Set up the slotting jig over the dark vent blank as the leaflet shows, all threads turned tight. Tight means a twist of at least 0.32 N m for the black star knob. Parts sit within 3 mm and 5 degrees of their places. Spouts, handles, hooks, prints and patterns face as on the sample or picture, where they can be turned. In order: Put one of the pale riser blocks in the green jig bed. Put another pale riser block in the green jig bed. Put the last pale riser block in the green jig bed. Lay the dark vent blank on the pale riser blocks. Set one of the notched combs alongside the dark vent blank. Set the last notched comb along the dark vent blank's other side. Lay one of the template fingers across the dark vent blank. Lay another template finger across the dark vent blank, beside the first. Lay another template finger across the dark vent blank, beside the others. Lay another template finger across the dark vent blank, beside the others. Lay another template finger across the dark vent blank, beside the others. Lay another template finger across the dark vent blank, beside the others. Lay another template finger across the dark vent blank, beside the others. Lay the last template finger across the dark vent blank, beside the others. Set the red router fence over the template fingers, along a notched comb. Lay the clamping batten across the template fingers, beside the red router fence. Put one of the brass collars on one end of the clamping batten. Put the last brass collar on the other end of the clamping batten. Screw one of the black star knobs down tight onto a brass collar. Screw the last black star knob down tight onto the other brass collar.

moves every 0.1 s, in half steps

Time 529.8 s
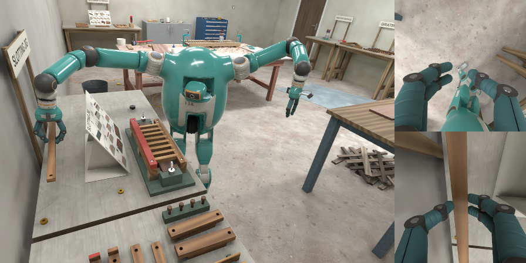C530 R366634453490599494589512544019t500482645i512518647m488518646e382573530 L633625528500600500443500418025t500522646i512479647m488479646e641554602

R535396503
R544402504
R551406507
R562414512
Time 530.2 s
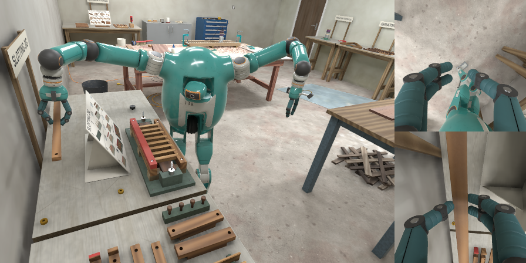C530 R375616454490599494589512543019t500482645i512518647m488518646e383566531 L633625528500600500443500418025t500522646i512479647m488479646e641554602

R572424517
R581440525
R590456532e500478513
R594474537
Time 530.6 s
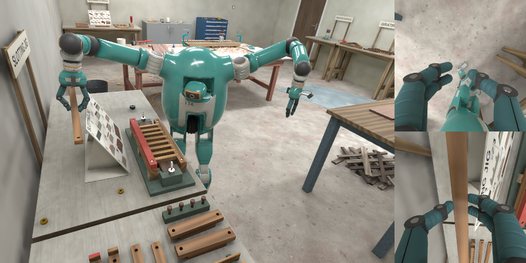C530 R394601460489599494589512543019t500482645i512518647m488518646e383561534 L633625528500600500443500418025t500522646i512479647m488479646e641554602

R597492542
R596508545
R594520545500502500500
R592532544
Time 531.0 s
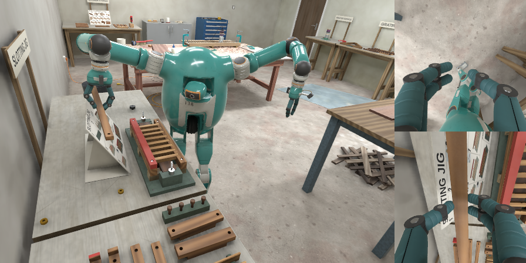C530 R415604470488599493589513543019t500482645i512518647m488518646e382560535 L633625528500600500443500418025t500522646i512479647m488479646e641554602

R592540544
R589546543t500517493i500484493
R587550544e510502480
R585554542e514500474
